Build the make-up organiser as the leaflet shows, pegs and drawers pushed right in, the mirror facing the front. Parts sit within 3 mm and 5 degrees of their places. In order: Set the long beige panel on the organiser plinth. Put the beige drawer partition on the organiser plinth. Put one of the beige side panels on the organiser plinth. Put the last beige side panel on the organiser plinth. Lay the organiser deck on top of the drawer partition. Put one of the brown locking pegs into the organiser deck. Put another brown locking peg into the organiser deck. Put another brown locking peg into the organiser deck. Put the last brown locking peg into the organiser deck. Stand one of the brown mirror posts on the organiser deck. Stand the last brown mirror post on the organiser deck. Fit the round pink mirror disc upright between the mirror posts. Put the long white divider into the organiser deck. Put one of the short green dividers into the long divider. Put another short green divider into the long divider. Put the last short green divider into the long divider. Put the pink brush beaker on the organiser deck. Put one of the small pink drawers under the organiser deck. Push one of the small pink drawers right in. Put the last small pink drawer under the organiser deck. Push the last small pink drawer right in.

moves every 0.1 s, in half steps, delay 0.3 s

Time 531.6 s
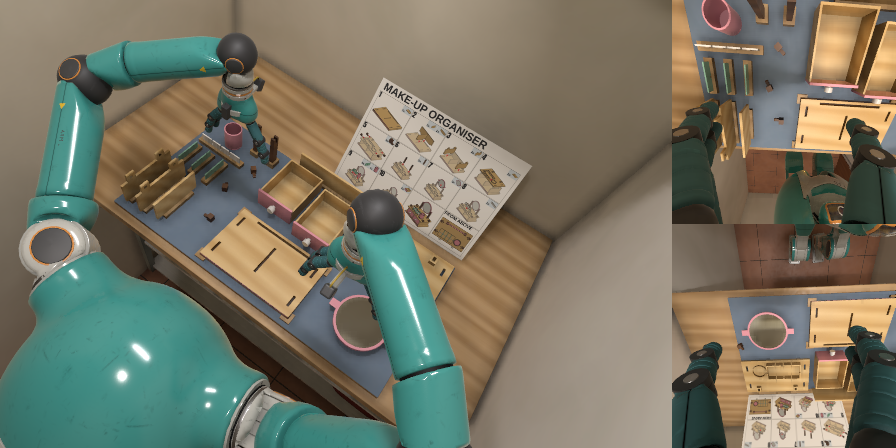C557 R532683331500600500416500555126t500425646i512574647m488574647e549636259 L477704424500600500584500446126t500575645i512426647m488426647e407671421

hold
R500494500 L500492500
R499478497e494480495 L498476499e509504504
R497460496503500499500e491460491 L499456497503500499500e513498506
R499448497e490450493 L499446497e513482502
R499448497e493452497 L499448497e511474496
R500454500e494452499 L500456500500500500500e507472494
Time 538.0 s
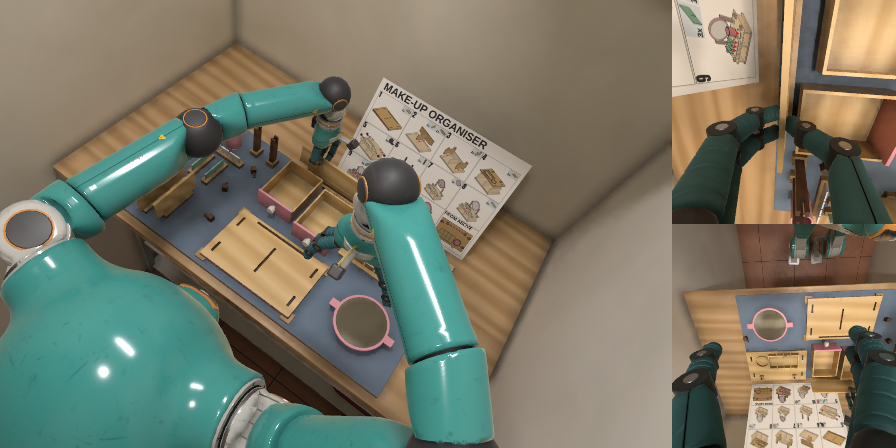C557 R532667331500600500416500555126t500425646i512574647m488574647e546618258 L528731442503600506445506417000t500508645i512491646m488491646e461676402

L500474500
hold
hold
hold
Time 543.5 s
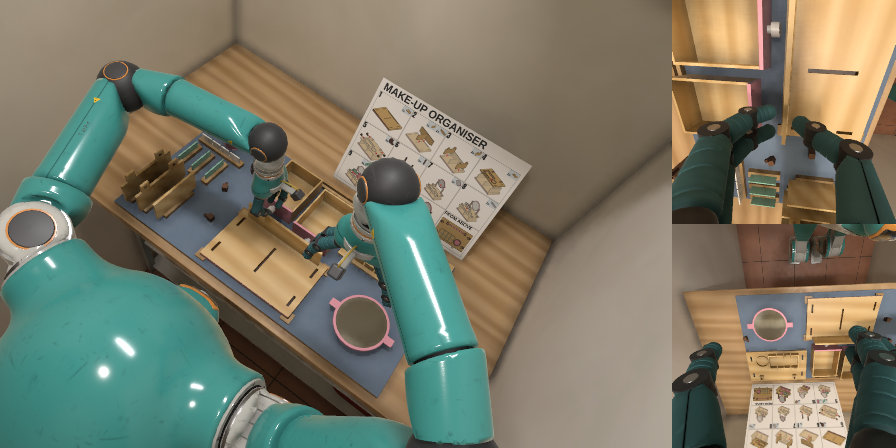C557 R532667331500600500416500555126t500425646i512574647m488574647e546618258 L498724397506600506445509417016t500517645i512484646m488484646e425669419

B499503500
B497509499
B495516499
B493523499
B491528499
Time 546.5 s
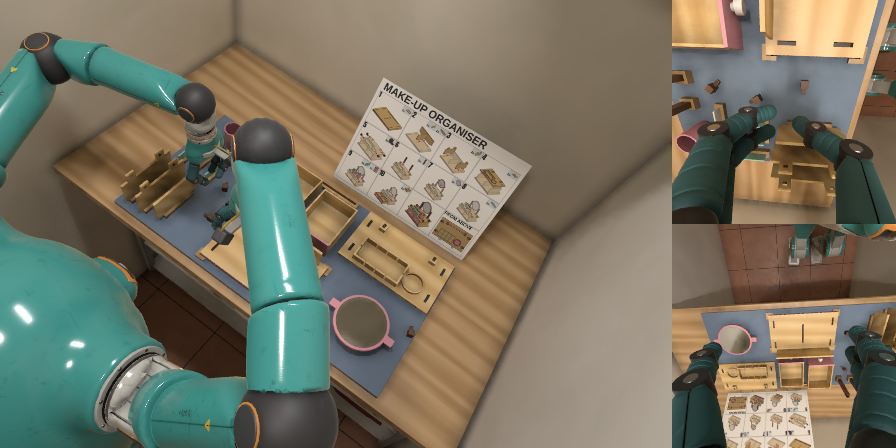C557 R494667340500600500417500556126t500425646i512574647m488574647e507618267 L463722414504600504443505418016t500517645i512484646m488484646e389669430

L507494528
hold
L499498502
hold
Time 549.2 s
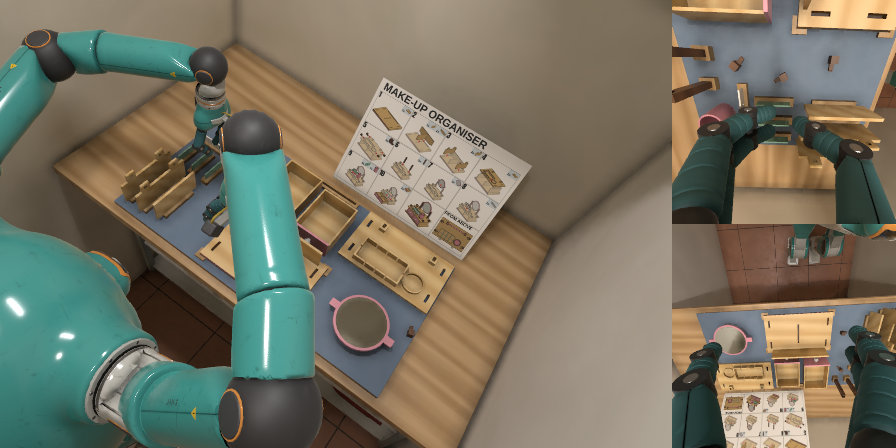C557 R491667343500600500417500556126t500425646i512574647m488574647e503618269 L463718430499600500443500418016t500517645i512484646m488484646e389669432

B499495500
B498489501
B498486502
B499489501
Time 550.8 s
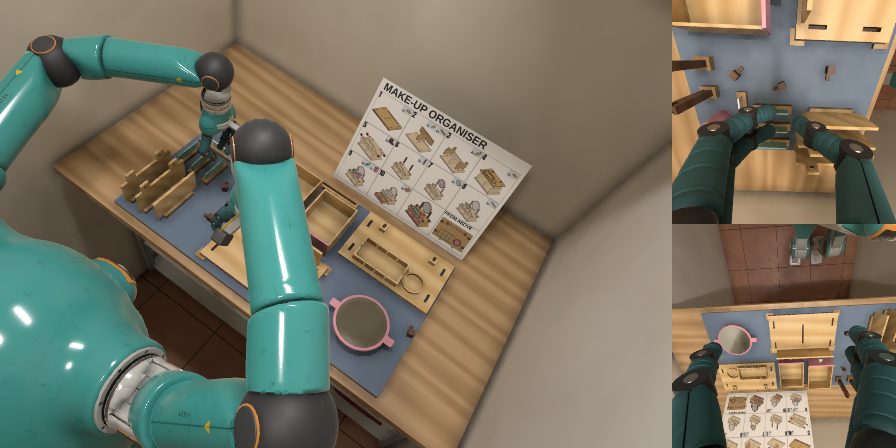C557 R494667340500600500417500556126t500425646i512574647m488574647e507618266 L466718427499600500443500418016t500517645i512484646m488484646e392669429

Rt500508502i500498501m500498501 L477464558500466500500
Rt500512503i500492502m500492502 L473458571500458500500
Rt500503499i500497499m500497499 L472454578500452500500
Rt500507498i500491499m500491499 L472452578500452500500
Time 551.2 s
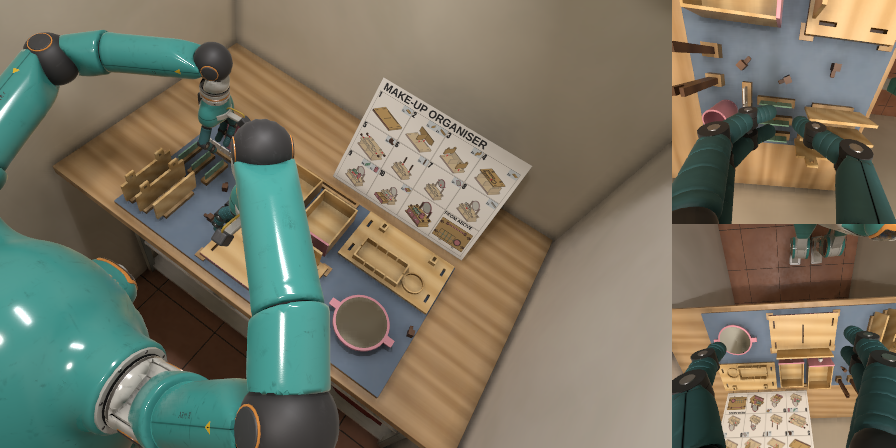C557 R494667340500600500417500556118t500431646i512567647m488567647e507618266 L464715432499600500452500412016t500517645i512484646m488484646e391667429

Rt500504497i500493498m500493498 L470454577500454500500
Rt500502500i500498500m500498500 L473456571503456499500
Rt500514502i500489502m500489502 L478464556502466501500
Rt500501500i500495500m500495500 L486474540500476500500
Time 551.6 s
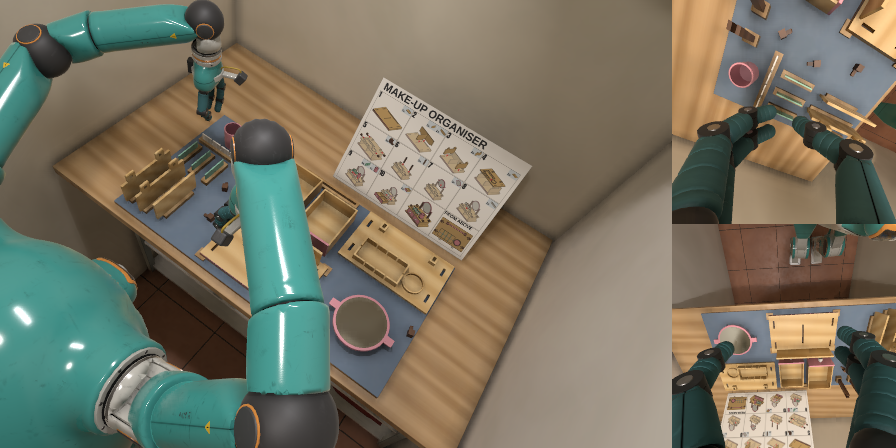C557 R494667340500600500417500556105t500439646i512561647m488561647e507618266 L458705449499600499486499401016t500517645i512484646m488484646e389663428

Ri500497499m500497499 L492488521500488500500
Rt500497499i500500499m500500499 L498498508502496501500
hold
Rt500514500i500489500m500489500
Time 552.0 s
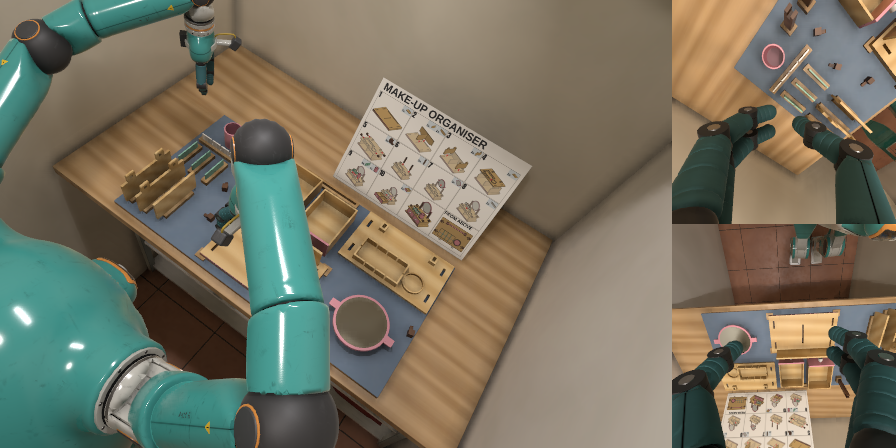C557 R494667340500600500417500556089t500447647i512553648m488553648e507618266 L454698460500600499509499400016t500517645i512484646m488484646e390660427

Rt500501500i500500499m500500499 L501500498
Rt500500499i500501500m500501500
R501496498502498501500
R504494495504496502500
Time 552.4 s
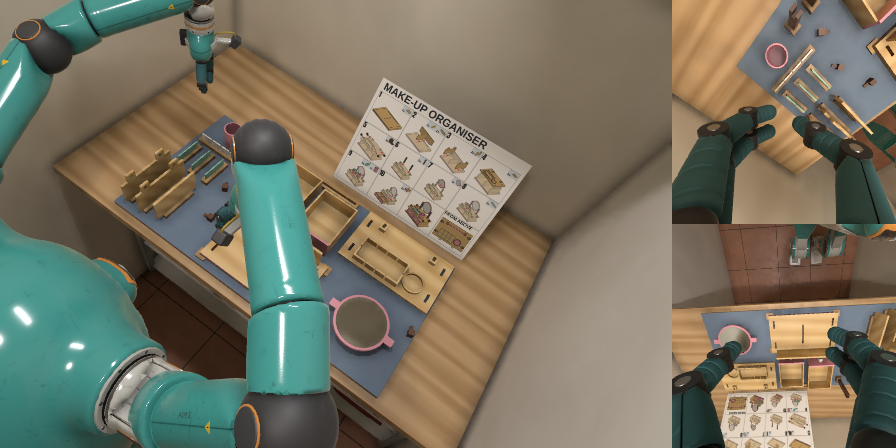C557 R494667340500600500417500556083t500449646i512550647m488550647e507618266 L454698460499600500509500400016t500517645i512484646m488484646e391659427

R508490493504494502500t500499500e503506484
R510488489505490503500e500506480
R510486487508488502500e504508473
R511484485510486502500e509512471
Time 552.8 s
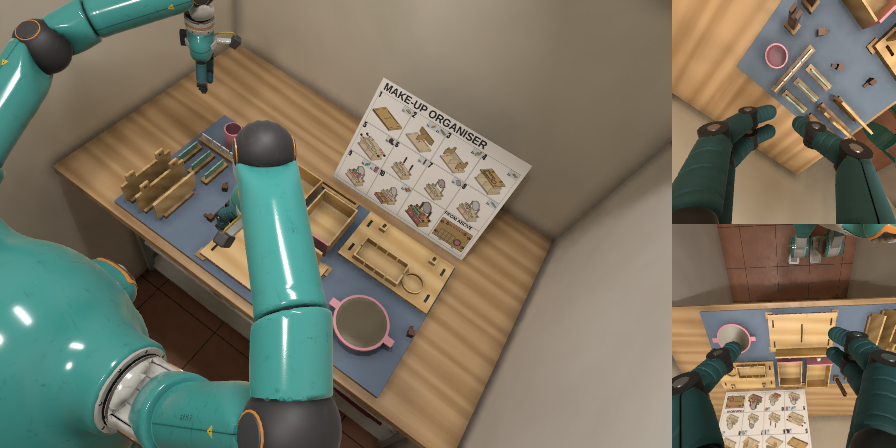C557 R495667339499600502416498554090t500446645i512553647m488553647e508619265 L454698460499600500509500400016t500517645i512484646m488484646e390659427

R513482482510484502500e510516469
R516482481512480503500e511520468
R516482481514478504500e514524465
R515480478514474504500e517528464 L500498500
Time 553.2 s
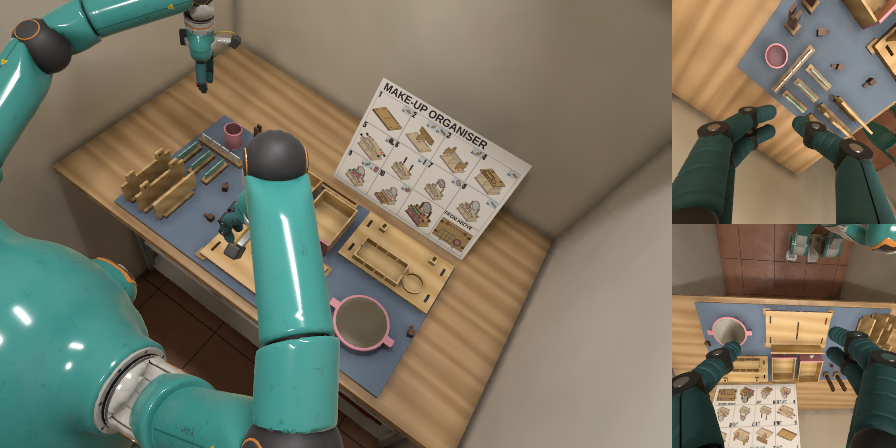C557 R497663336497600508411494546090t500446645i512553647m488553647e509621260 L454698460499600500509500400016t500517645i512484646m488484646e390659427

R514482476516470503500e519532465
R513484477518468504500e521536466
R513484477519466502500e523538469
R512486479519462502500e527540475
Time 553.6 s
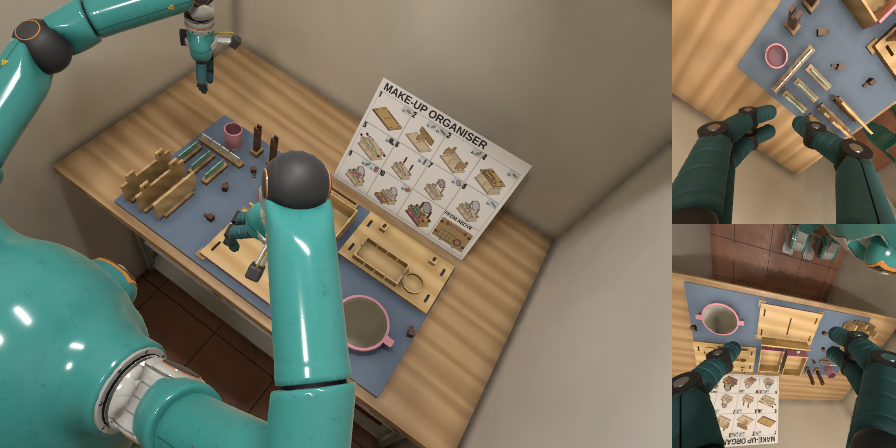C557 R500659332492598518405487528090t500446645i512553647m488553647e512626253 L454698460499600500509500400016t500517645i512484646m488484646e390659427

R509488480520458500500e530542479
R508490484520454500500e533546487
R504492486522450499500e534546494
R502494490523448498500e536546499
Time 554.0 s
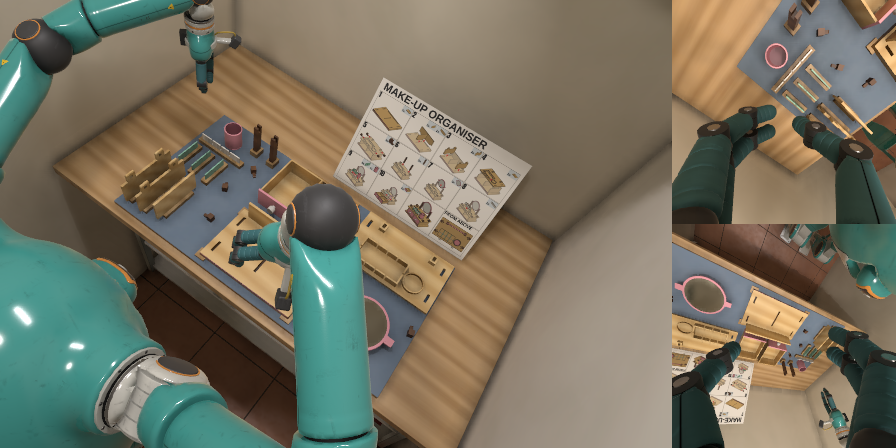C557 R503656327483594528401483499090t500446645i512553647m488553647e518634246 L454698460499600500509500400016t500517645i512484646m488484646e390659427

R497494492522446495500e536542508
R493496497523444493500e538540518
R490496502523440493500e537538524
R487494505524438491500e536530532
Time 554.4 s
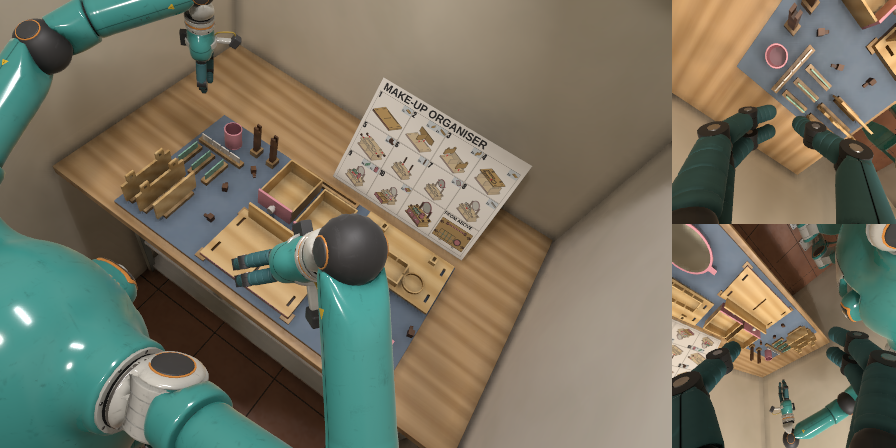C557 R503654325472589536409488460090t500446645i512553647m488553647e525645244 L454698460499600500509500400016t500517645i512484646m488484646e390659427

R481496507523436489500e535528543
R476494509525436485500e533520547
R473494511523436484500e529512551
R475500519519438483500e525504556
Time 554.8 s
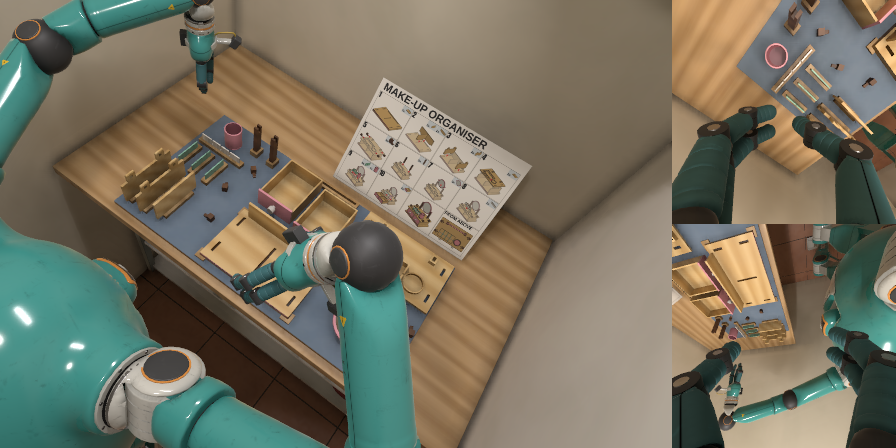C557 R501652325461585536436503423090t500446645i512553647m488553647e533653249 L454698460499600500509500400016t500517645i512484646m488484646e390660427

R486520544515446483500e522500561
R493540565509454485500e520500565
R495550571506460483500e514494564
R491552566505460480500e510490564
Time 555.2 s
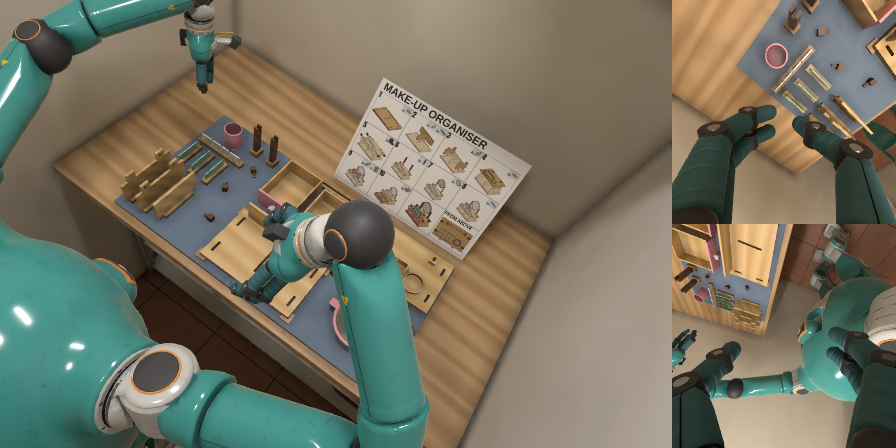C557 R495652329456585530479523405090t500446645i512553647m488553647e540655260 L454698460499600500509500400016t500517645i512484646m488484646e390659427

R486550562505460480500e505486560
R484550557504460478500e501484558
R485552550502462477500e496480556
R486550544502462477500e491476551
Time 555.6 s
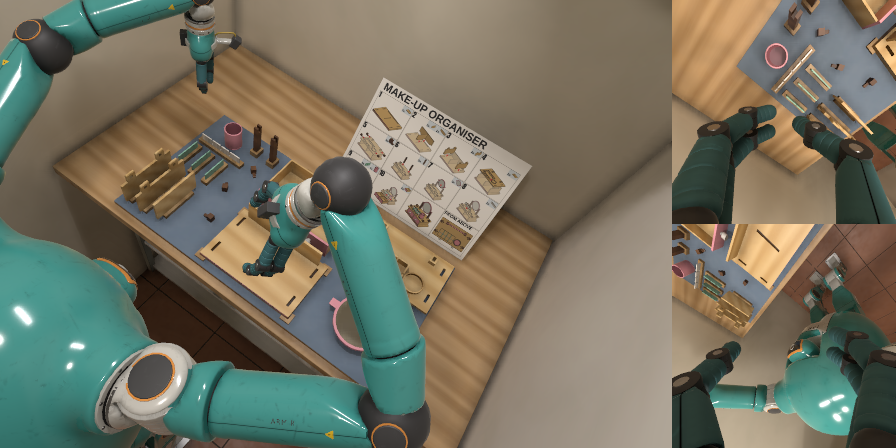C557 R494663343459589520513527405090t500446645i512553647m488553647e543654275 L454698460499600500509500400016t500517645i512484646m488484646e391659427

R487546538501464478500e489476546
R488544534501466478500e487474542
R490542531501468478500e486476540
R493538525499468479500e485476537
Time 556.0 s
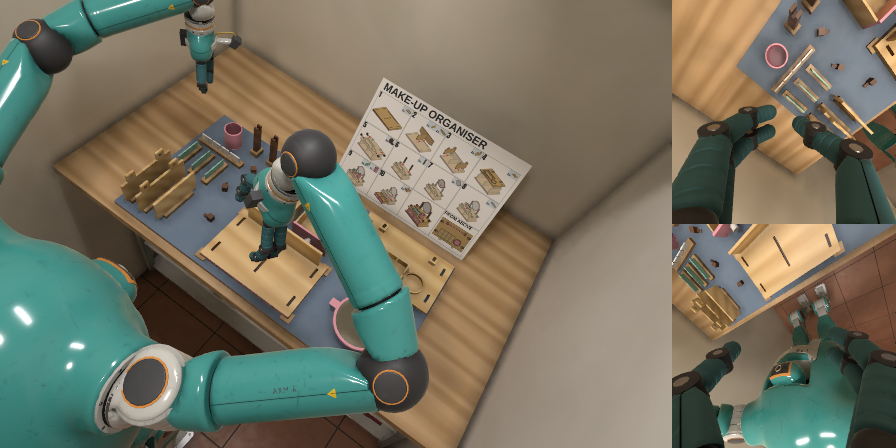C557 R491674354471595511544523413090t500446645i512553647m488553647e542650287 L454698460499600500509500400016t500517645i512484646m488484646e391659427

R495534520498472481500e485478533
R499530517500476482500e485480526
R500526513499478484500e486484524
R501522512498480486500e488486521
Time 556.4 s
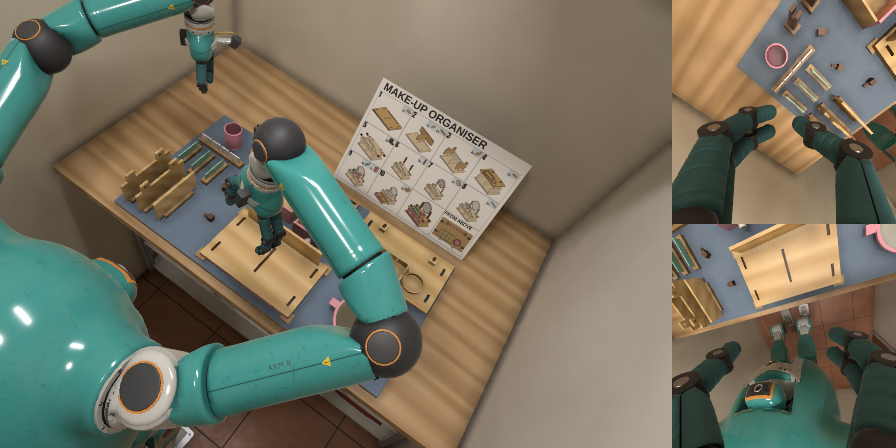C557 R490683360484599504567514427090t500446645i512553647m488553647e539645297 L454698460499600500509500400016t500517645i512484646m488484646e391659427

R502518510497484488500e488484516
R501512507498488490500e488484512
R500510504499490493500e492490507
R501508503500494496500e496496505
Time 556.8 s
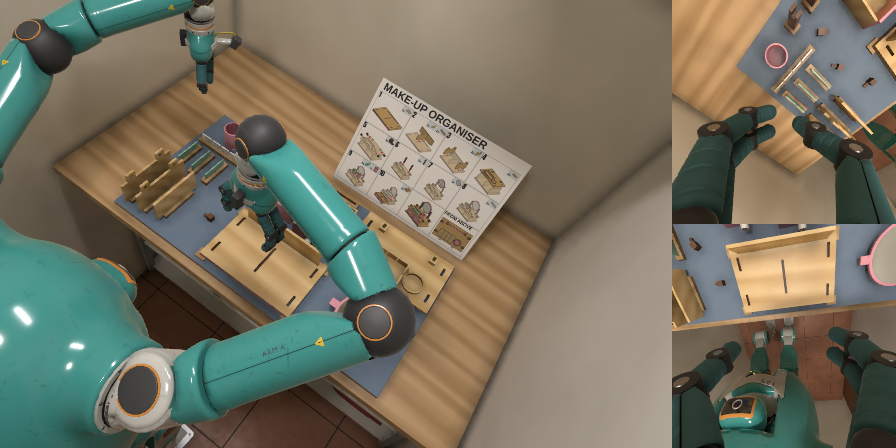C557 R490688363495600501579504439090t500446645i512553647m488553647e536641302 L454698460499600500509500400016t500517645i512484646m488484646e391659427

hold
R500500500500498500500
R500500500
hold
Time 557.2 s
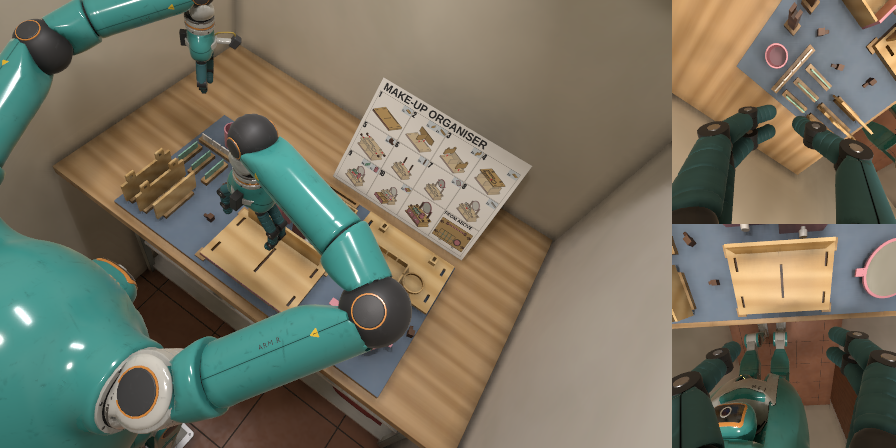C557 R490690364500600500582500443090t500446645i512553647m488553647e534639304 L454698460499600500509500400016t500517645i512484646m488484646e390660427

hold
R484512515t500507500i500494500m500494500
R467526533t500513500i500489500m500489500
R449540551499500497500i500489500m500489500
R439548560i500489500m500489500e462500586
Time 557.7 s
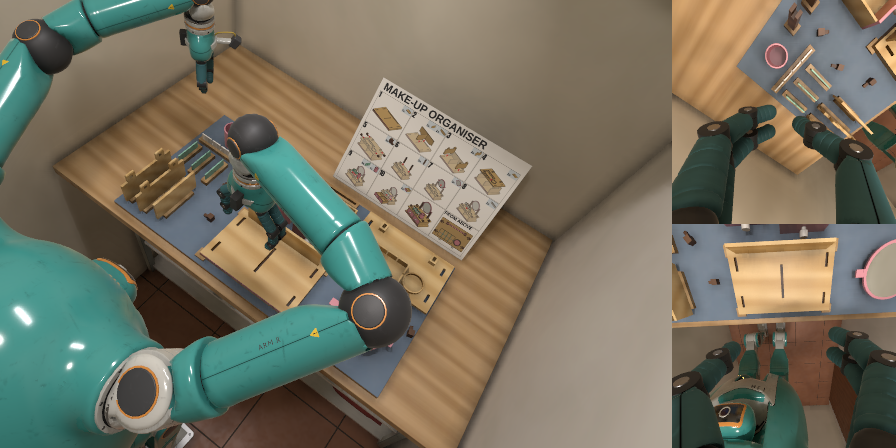C557 R490690364500600500583500444090t500446645i512553647m488553647e534639304 L454698460499600500509500400016t500517645i512484646m488484646e390659427

R433554563499500497500t500504500i500488500m500488500e455506591
R432552565t500503500i500488500m500488500e449510589
R432554565499500497500t500505500i500488500m500488500
R432552565t500511500i500488500m500488500
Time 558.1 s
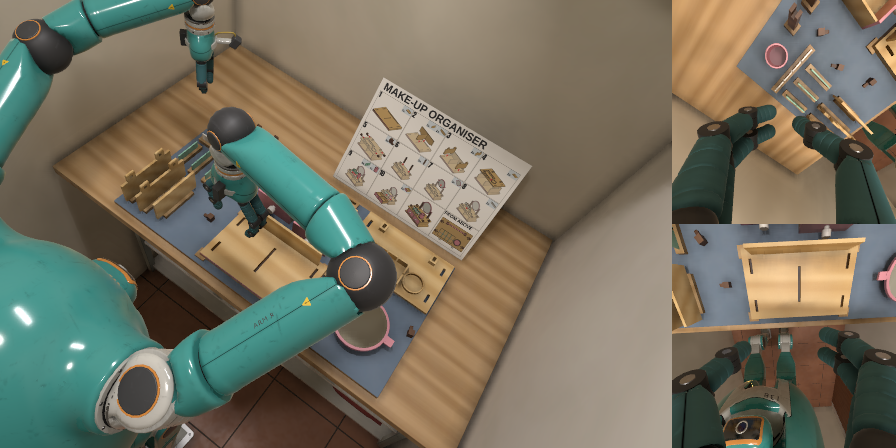C557 R480698374501600499583499444067t500458645i512542647m488542647e529639318 L454698460499600500509500400016t500517645i512484646m488484646e390659427

R432554565t500512500i500487500m500487500
R432552565501500498500t500512500i500488500m500488500
R432552565t500512500i500494500m500494500
R432552565501500498500t500504499i500498499m500498499e421532564
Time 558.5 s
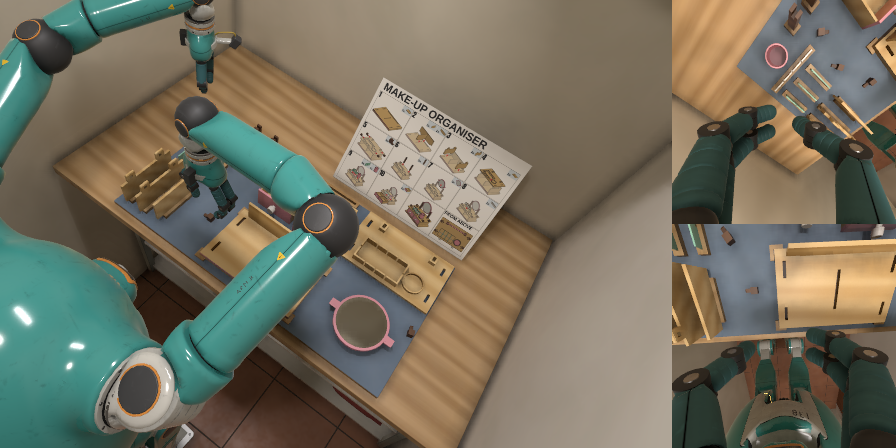C557 R466710388503600498583496444049t500463646i512529647m488529647e517643338 L454698460499600500509500400016t500517645i512484646m488484646e391659427

R434552564t500509497i500492497m500492497e417538558
R439550560501498498500t500503500i500498500m500498500e425540546
R456546541500498500500t500503501e442536534
R475538524500500500500t500502501e466528520
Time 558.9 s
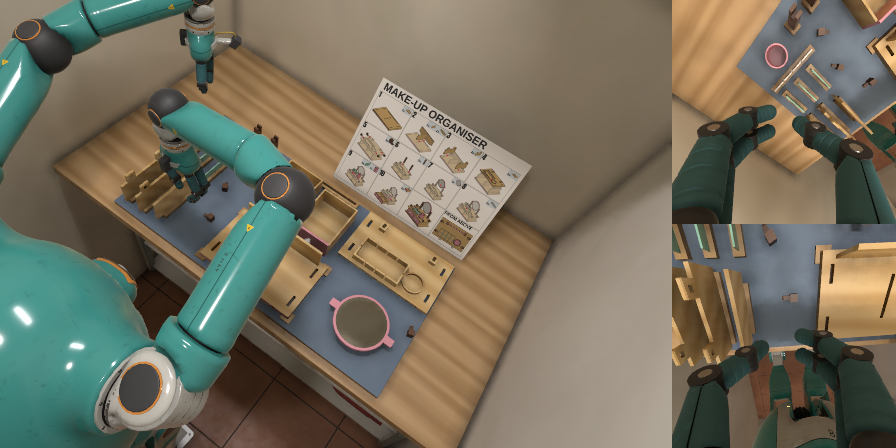C557 R451721402504600497583495444025t500477646i512519647m488519647e501650353 L454698460499600500509500400016t500517645i512484646m488484646e391659427

R491522509t500505499i500496499m500496499
Rt500514495i500489496m500489496
Rt500501501i500501500m500501500
R500498500i500504501m500504501
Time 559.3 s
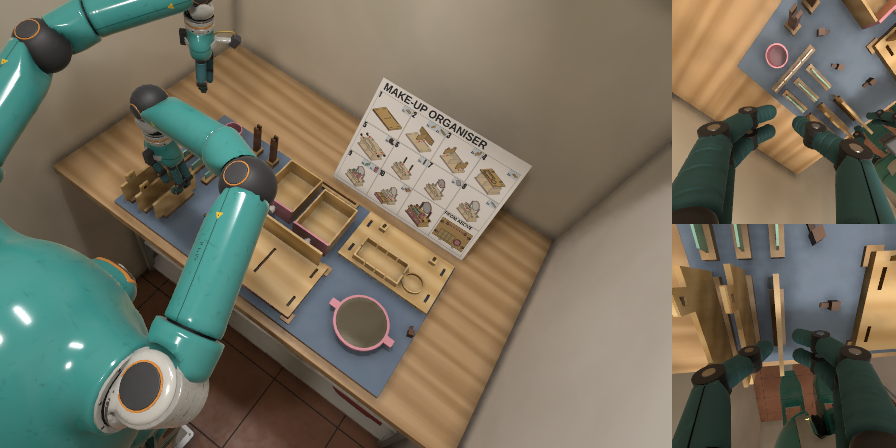C557 R441731412505600496583494444019t500480645i512517647m488517647e488658361 L454698460499600500509500400016t500517645i512484646m488484646e390659427

Rt500493503
R508498506500502500500
R515500509500504500500
R513510506
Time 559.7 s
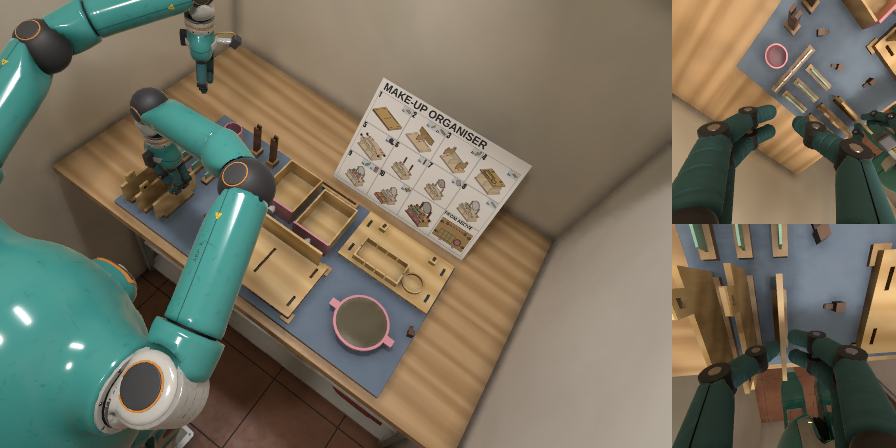C557 R441732412505600496583494444011t500485645i512514646m488514646e488659361 L454698460499600500509500400016t500517645i512484646m488484646e390659427

R504520502
R500516500
hold
R500502500
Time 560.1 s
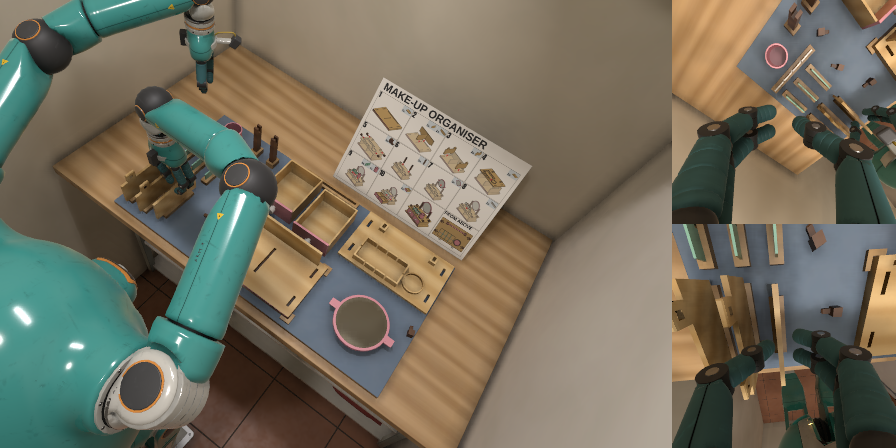C557 R443733413505600496582494443017t500482646i512517646m488517646e489659361 L454698460499600500509500400016t500517645i512484646m488484646e390659427

Rt500505500i500496500m500496500
R500500500t500506500i500495500m500495500
hold
Rt500506500i500495500m500495500
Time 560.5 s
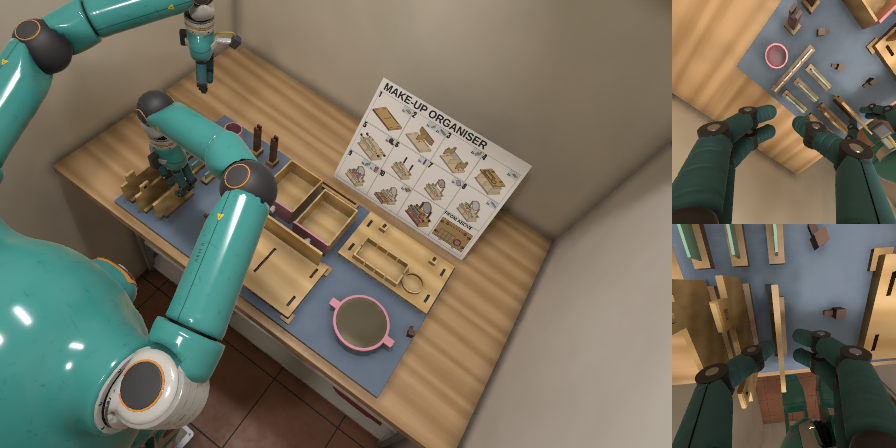C557 R443735413505600496582494443018t500482646i512517646m488517646e489660362 L454698460499600500509500400016t500517645i512484646m488484646e390659427

Rt500506500i500495500m500495500
Rt500506500i500495500m500495500
Rt500505500i500495500m500495500
Rt500506497i500496498m500496498
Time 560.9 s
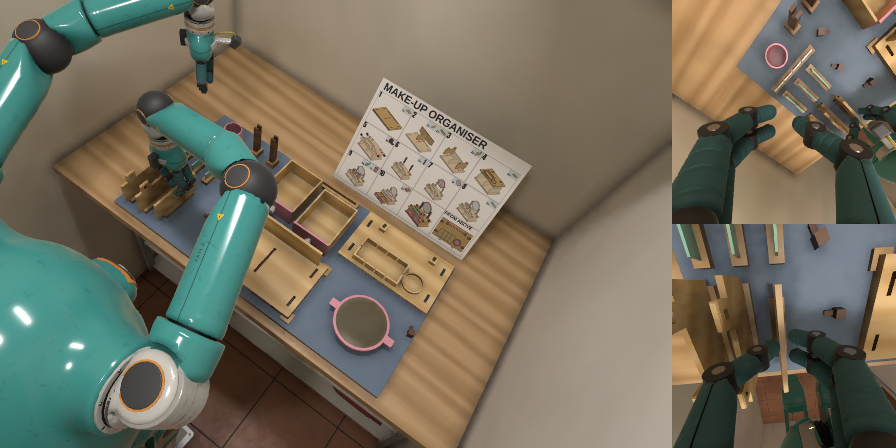C557 R443735413505600496582494443007t500488646i512512647m488512647e489660362 L454698460499600500509500400016t500517645i512484646m488484646e390659427

R500500500i500496498m500496498
R500492500t500508496i500494497m500494497
R500482500m500494498
R500474500i500496499
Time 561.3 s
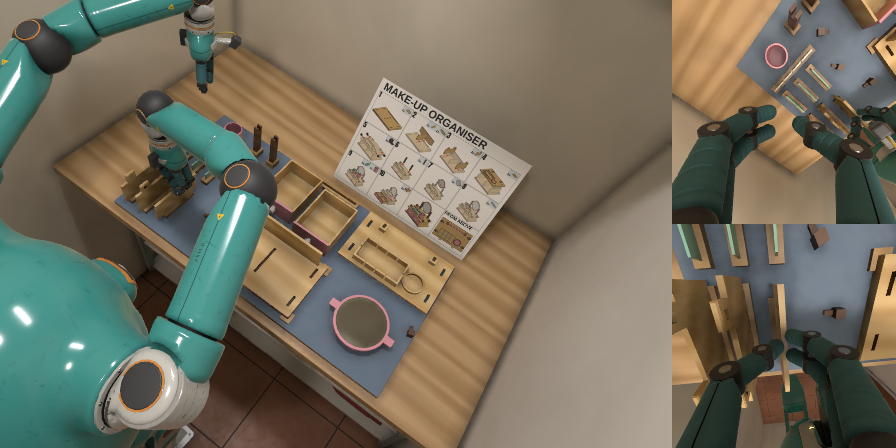C557 R443735413505600496582494443000t500492646i512509647m488509647e489660362 L454698460499600500509500400016t500517645i512484646m488484646e390659427

R500468500t500504499i500496499m500496499
R500466500t500505498i500496499
R500470500t500506497i500495498m500495498
R500482500t500507497i500495498
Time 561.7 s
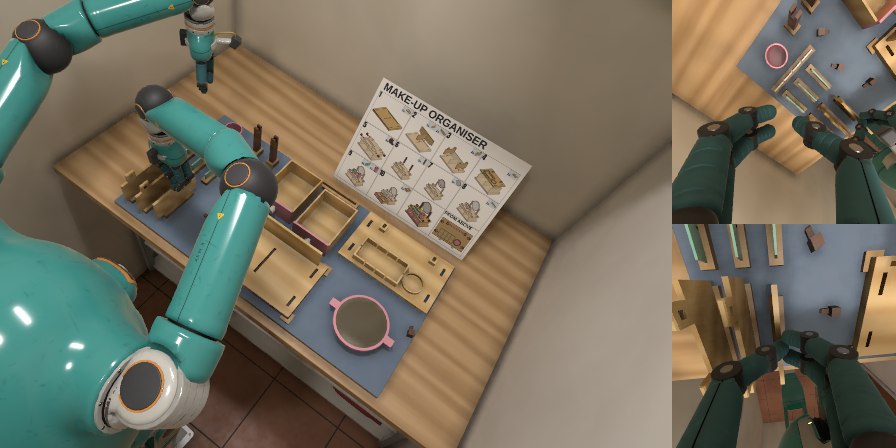C557 R443730413505600496582494443000t500496644i512506646m488505646e489659361 L454698460499600500509500400016t500517645i512484646m488484646e390659427

Ri500494498m500494498
Rt500508496i500494497m500494497
Rt500502499i500498499m500498499
R499502502t500500501i500499500m500499500
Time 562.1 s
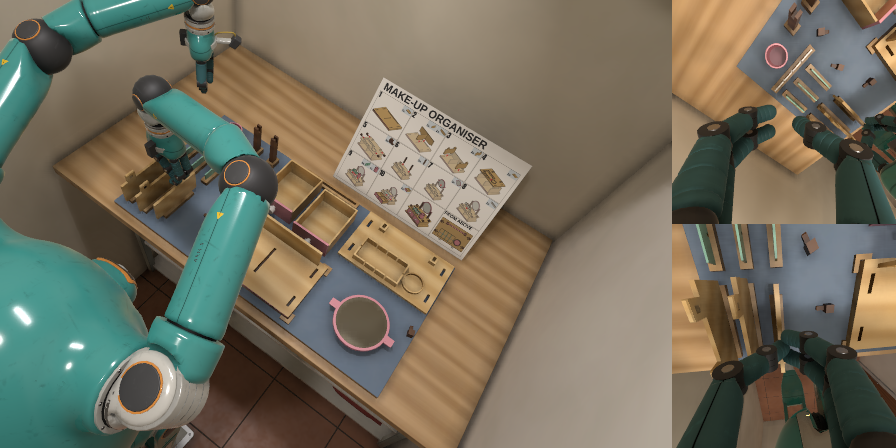C557 R443725413505600496582494443000t500497644i512505646m488505646e489656360 L454698460499600500509500400016t500517645i512484646m488484646e390659427

R494510499501496503500t500496501i500503501m500503501
R490520498500494504500t500490501i500508501m500508501
R492524498500496504500t500486500i500511500m500511500
R496522500
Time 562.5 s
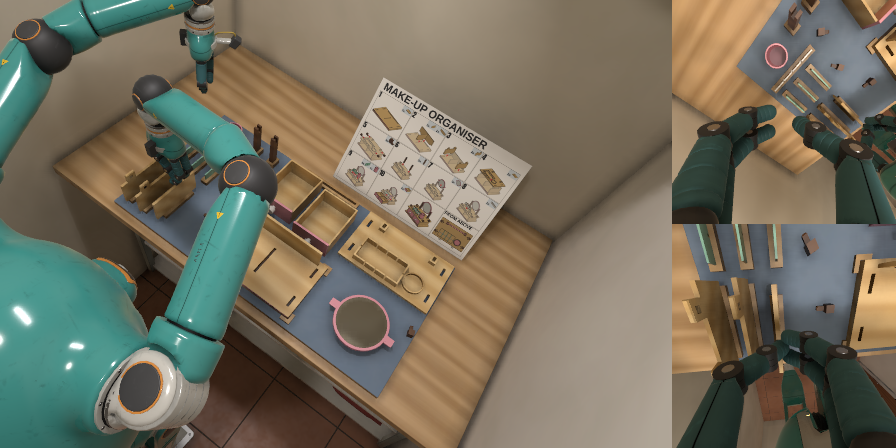C557 R443726413505600497582494443000t500496645i512505646m488506646e489656360 L454698460499600500509500400016t500517645i512484646m488484646e390659427

R500514500t500493500i500506500m500506500
hold
hold
hold
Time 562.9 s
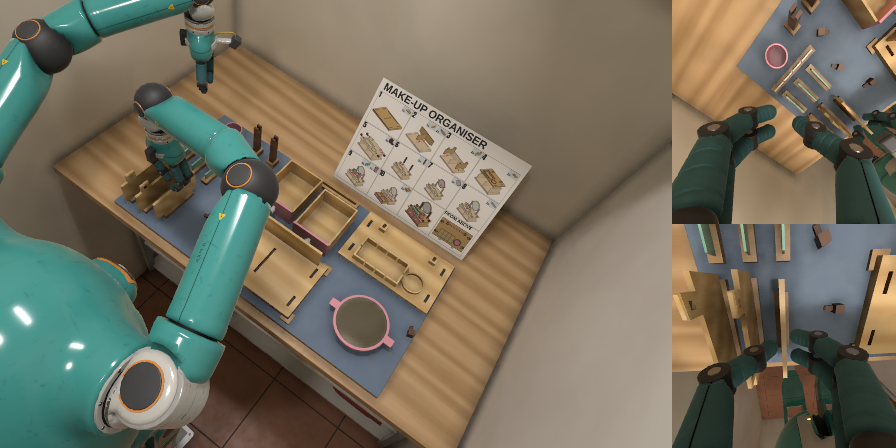C557 R441730413502600497584496445014t500484645i512515646m488515646e490659361 L454698460499600500509500400016t500517645i512484646m488484646e390659427

hold
hold
hold
hold
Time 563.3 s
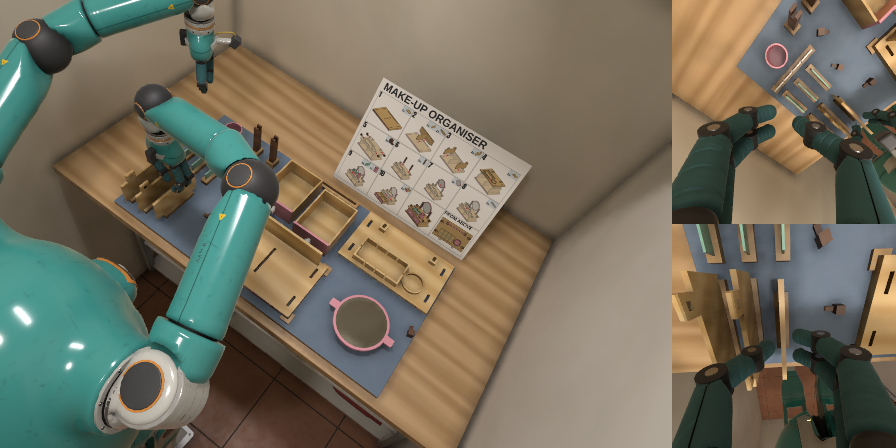C557 R441730413502600497584496445017t500482645i512516646m488516646e490659361 L454698460499600500509500400016t500517645i512484646m488484646e390659427

R497514501
R497530501499502497500
R497536501
R499530502
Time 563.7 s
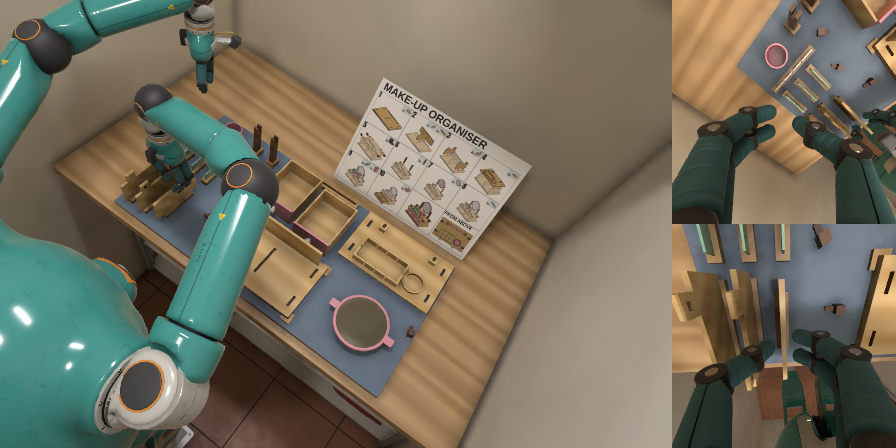C557 R441731413502600497584496445017t500482645i512516646m488516646e490659361 L454698460499600500509500400016t500517645i512484646m488484646e390659427

R500518500
hold
hold
Rt500504500i500496500m500496500
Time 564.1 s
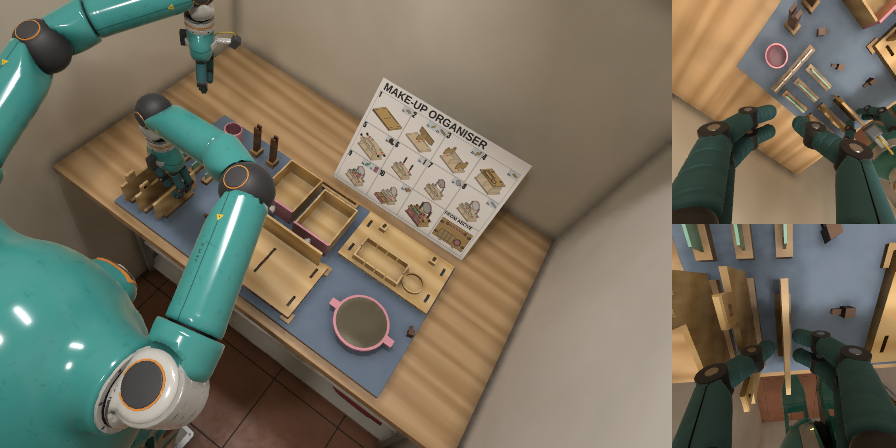C557 R441737413504600496583495444017t500482645i512516646m488517646e488662362 L454698460499600500509500400016t500517645i512484646m488484646e390659427

hold
Rt500504500i500496500m500496500
Rt500504500i500495500m500495500
Rt500504500
Rt500504500i500495500m500495500
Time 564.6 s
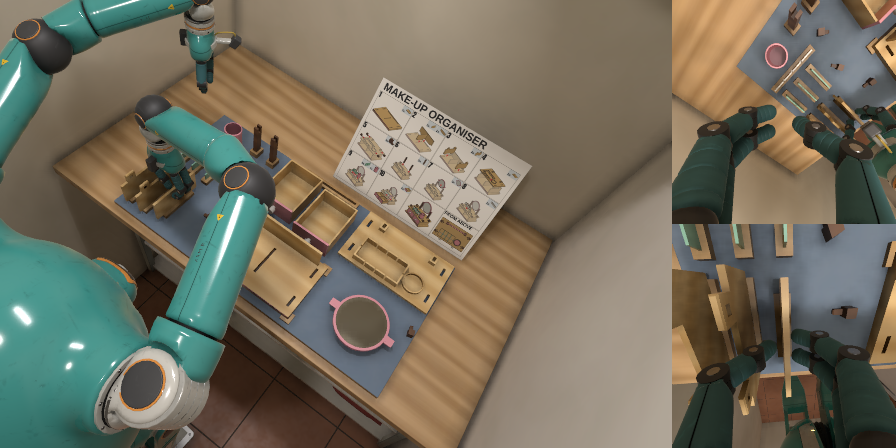C557 R441738413504600496583495444012t500485645i512514646m488514646e489663362 L454698460499600500509500400016t500517645i512484646m488484646e390659427

Rt500504500i500495500m500495500
Rt500499500i500499500m500498500
Rt500511495i500492496m500492496
Rt500522488i500484492m500484492
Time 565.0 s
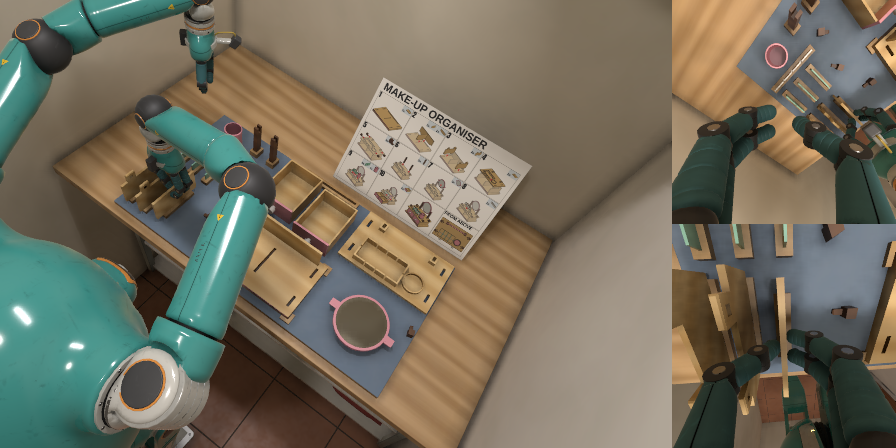C557 R441738413504600496583495444004t500489645i512510647m488510647e489663362 L454698460499600500509500400016t500517645i512484646m488484646e390659427

R500500500t500530481i500478488m500478488
R500490500
R500480500i500477488m500478488
R500472500t500527483
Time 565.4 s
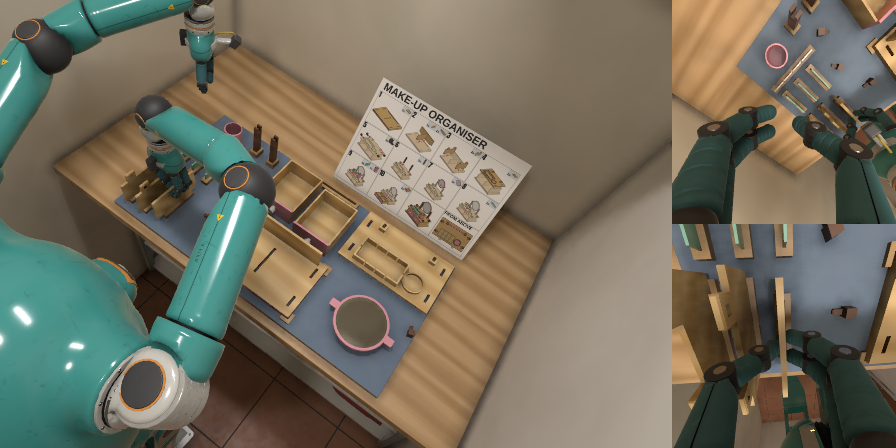C557 R441738413504600496583495444001t500490645i512508646m488508646e489663362 L454698460499600500509500400016t500517645i512484646m488484646e390659427

R502468501
R502466501
R502470501
R500482500
